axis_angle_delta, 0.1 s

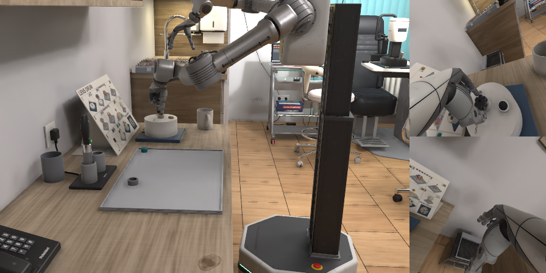R 633 -296 379, 0 0 -100, 100 -8 0, 104, tips 9 -10 133, 25 112 135, 7 113 135, -11 113 131. L 654 34 129, 0 -2 -100, -59 81 -2, 24, tips 14 -23 134, 16 -79 135, 7 -47 80, -11 -43 71. Base. Camera 117 1794 574, 18 -94 -30, -98 -19 1

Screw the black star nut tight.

right position: 0.0 0.0 0.0; rotation: -0.98 -0.21 -0.02 0.1
left position: 0.0 -0.2 -0.1; rotation: 0.00 -0.01 1.00 28.3; thumb: 0.0 0.0 0.0; index: 0.0 0.0 0.0; middle: 0.0 0.0 0.0; ring: 0.0 0.0 0.0
base: 0.0 0.0 0.0
